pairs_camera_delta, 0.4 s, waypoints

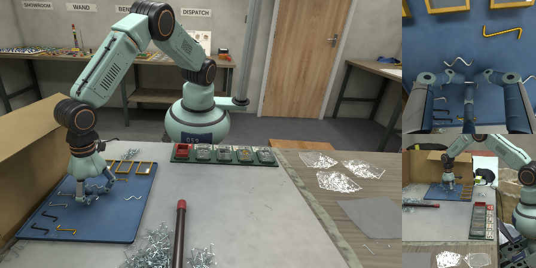R -309 180 691, -3 89 45, 82 28 -50, 17, tips 0 -16 132, 14 8 132, -14 8 132. Base. Camera 488, 4 -89 -45

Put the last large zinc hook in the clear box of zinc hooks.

position x=+0 y=+0 z=+0 grip=-9 thumb thumb_x=+0 thumb_y=+5 thumb_z=+0 index index_x=-4 index_y=-2 index_z=+0 middle middle_x=+4 middle_y=-2 middle_z=+0
